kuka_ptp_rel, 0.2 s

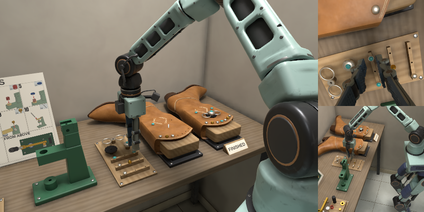R joints 36 51 38 95 140 -48 126, 554 -92 864, 1 0 -100, -96 30 -1, 24. Torso joints 378. Base. Camera -23 380 1345, 63 -65 -42, -72 -69 0

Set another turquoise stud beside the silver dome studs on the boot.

PTP_REL {A1 -0.17, A2 0.23, A3 -0.16, A4 -0.07, A5 -0.14, A6 0.16, A7 0.13}
